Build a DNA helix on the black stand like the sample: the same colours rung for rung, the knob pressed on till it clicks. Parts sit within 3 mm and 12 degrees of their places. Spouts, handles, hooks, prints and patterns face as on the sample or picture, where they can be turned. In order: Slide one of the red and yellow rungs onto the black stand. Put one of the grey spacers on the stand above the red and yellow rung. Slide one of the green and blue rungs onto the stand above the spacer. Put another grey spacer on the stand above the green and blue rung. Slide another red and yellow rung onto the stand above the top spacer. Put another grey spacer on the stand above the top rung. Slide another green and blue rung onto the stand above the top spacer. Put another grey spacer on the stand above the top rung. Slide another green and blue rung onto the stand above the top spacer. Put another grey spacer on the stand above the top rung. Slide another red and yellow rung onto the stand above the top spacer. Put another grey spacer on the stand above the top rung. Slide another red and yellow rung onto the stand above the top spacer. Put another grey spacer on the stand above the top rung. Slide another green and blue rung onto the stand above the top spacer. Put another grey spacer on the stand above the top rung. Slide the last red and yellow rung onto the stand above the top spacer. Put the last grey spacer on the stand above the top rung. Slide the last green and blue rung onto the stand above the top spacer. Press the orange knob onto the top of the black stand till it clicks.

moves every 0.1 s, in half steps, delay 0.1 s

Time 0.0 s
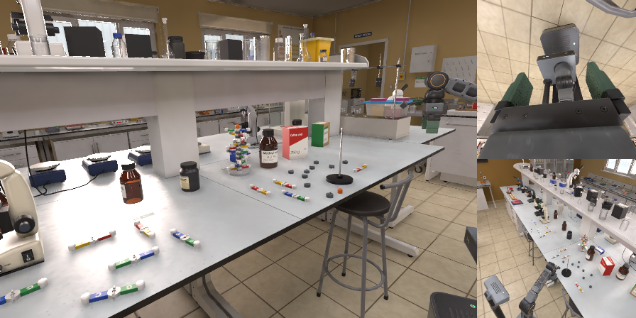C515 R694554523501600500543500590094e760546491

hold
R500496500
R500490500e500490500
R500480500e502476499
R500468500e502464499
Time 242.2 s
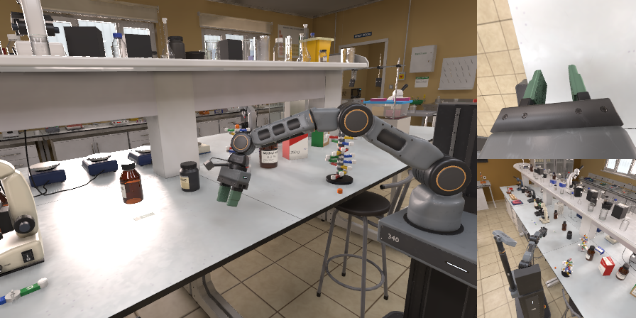C515 R487592448469591471434501575040e584529453

B519500499
B526500499
B533500498
B540500498
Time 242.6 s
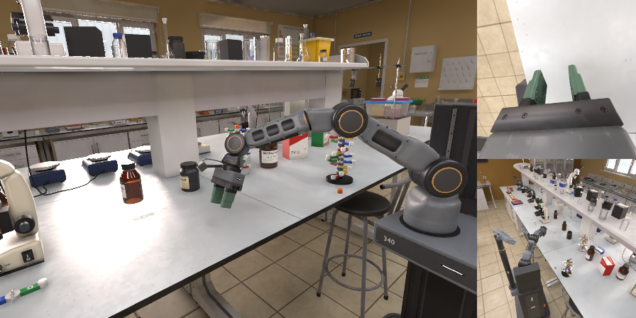C515 R481591445469591471434501575040e578529449

B546500497
B551500497
B557500497
B562500497
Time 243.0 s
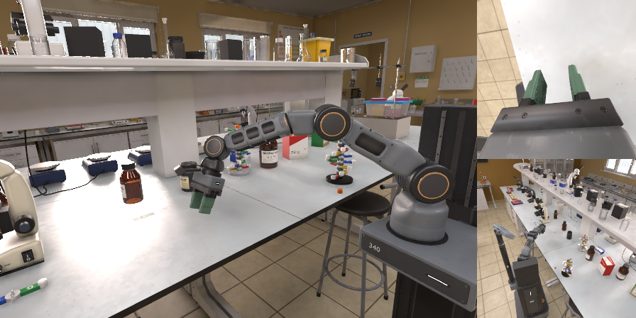C515 R464591437469591472434501575040e561529440

B566500497
B568500496
B571499496
B572499496
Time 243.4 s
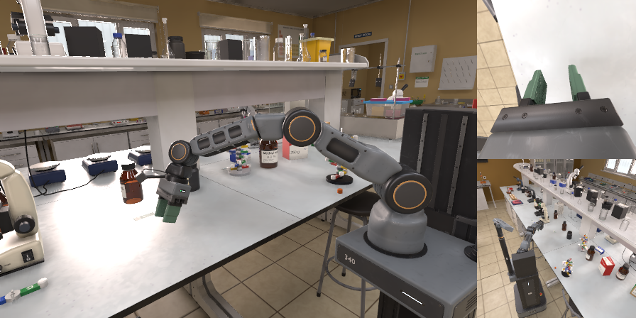C515 R440591424469591472435501576040e537529427

B573500498
B571500500
B571500498
B569500496
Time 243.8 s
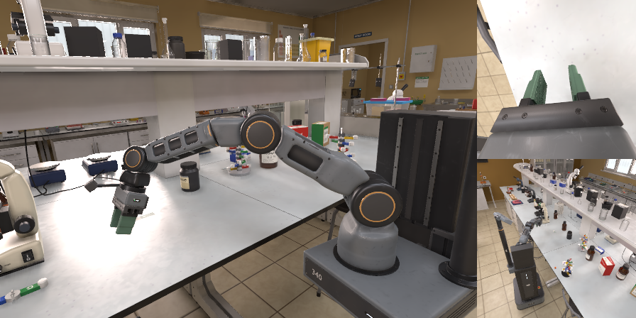C515 R412591411469591472435501576040e510529413

B567500497
B562500497
B559500497
B553500497
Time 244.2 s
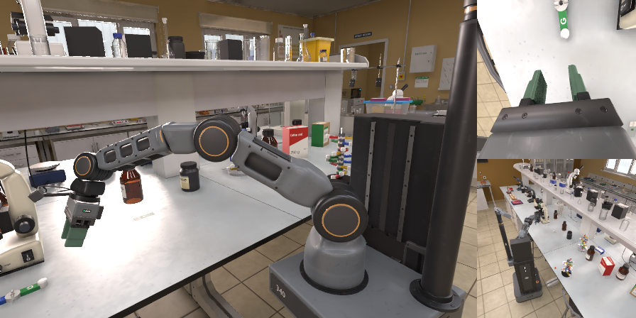C515 R387591399468591472436501577040e485529400

B547500497
B542500498
B535500498
B528500499
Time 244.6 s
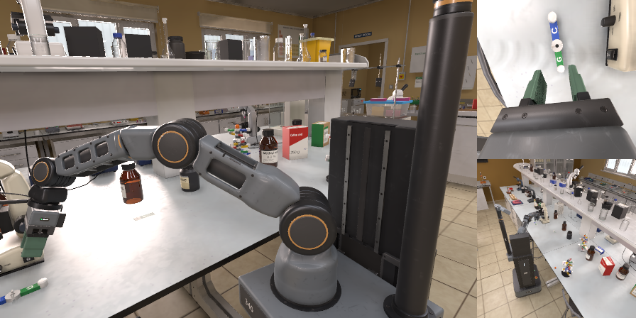C515 R369592390468591473437501577040e466529391

B520500499
B513500500
hold
hold
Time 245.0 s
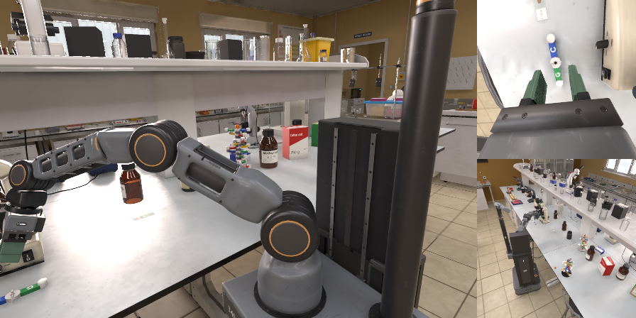C515 R360592387468591473437501578040e458529387

hold
hold
hold
R506516501
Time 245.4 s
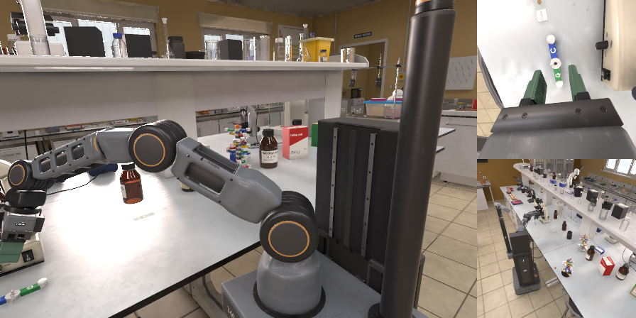C515 R360591387468591473437501578040e458529387

R514534503
R518554502500498500500
R521560503
R516554502
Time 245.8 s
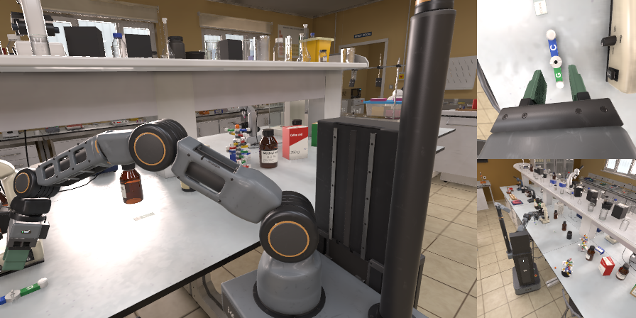C515 R362598387468591472436501577040e458528387

R506534501
R502516499
R501506502
hold
